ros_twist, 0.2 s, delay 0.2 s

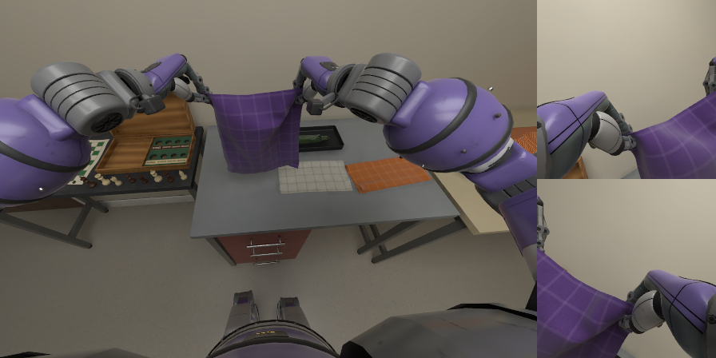R 480 -112 1183, 49 20 -85, 85 13 52, 0, tips 14 40 125, 25 48 125, 7 49 126, -10 43 56. L 483 106 1197, 45 -42 -79, -82 14 -55, 0, tips 17 -39 125, 22 -49 125, 5 -43 123, -11 -43 56. Base. Head -5 55. Camera 73 -6 1425, 57 -5 -82, -9 -100 0

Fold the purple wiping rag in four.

right_twist: {linear: {x: 0.000, y: 0.000, z: 0.000}, angular: {x: 0.00, y: 0.00, z: 0.00}}
right_gripper: {position: 0.000}
right_thumb: {thumb_x: 0.000, thumb_y: 0.000, thumb_z: 0.000}
right_index: {index_x: 0.000, index_y: 0.000, index_z: 0.000}
right_middle: {middle_x: 0.000, middle_y: 0.000, middle_z: 0.000}
right_ring: {ring_x: 0.000, ring_y: 0.000, ring_z: 0.000}
left_twist: {linear: {x: 0.000, y: 0.000, z: 0.000}, angular: {x: 0.00, y: 0.00, z: 0.00}}
left_gripper: {position: 0.000}
left_thumb: {thumb_x: 0.000, thumb_y: 0.000, thumb_z: 0.000}
left_index: {index_x: 0.000, index_y: 0.000, index_z: 0.000}
left_middle: {middle_x: 0.000, middle_y: 0.000, middle_z: 0.000}
left_ring: {ring_x: 0.000, ring_y: 0.000, ring_z: 0.000}
cmd_vel: {linear: {x: 0.000, y: 0.000}, angular: {z: 0.00}}
head: {pan: 0.00, tilt: 0.00}
